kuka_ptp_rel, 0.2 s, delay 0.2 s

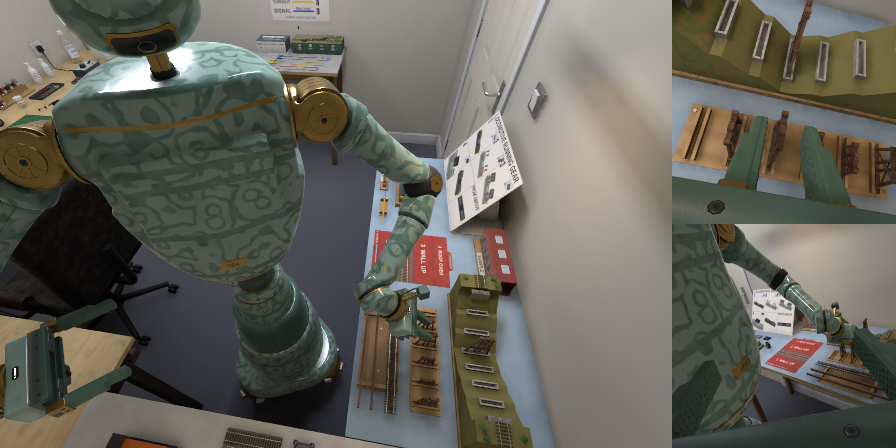R joints 24 51 -25 108 -69 94 -102, 322 -155 1258, -32 95 -7, 95 31 -5, 110. L joints 11 52 -56 105 35 -110 -22, 326 428 928, 28 64 -71, 92 -40 0, 28. Torso joints 526. Base. Camera 580 146 1726, -63 14 -76, 25 97 -3

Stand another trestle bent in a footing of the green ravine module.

L: PTP_REL {A1 0.07, A2 -0.18, A3 -0.18, A4 -0.47, A5 -0.31, A6 0.42, A7 -0.10}
